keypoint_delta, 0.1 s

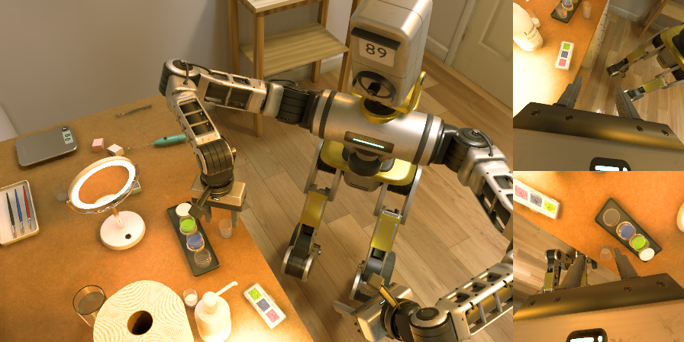R -81 819 581, 0 100 0, -97 0 23, 53. L 192 816 385, -41 69 60, 83 0 56, 58. Base. Camera 1706, 0 75 67, 100 0 0

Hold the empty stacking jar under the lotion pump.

R491512494500500502500500498 L506515508467482506479482491 B500500500
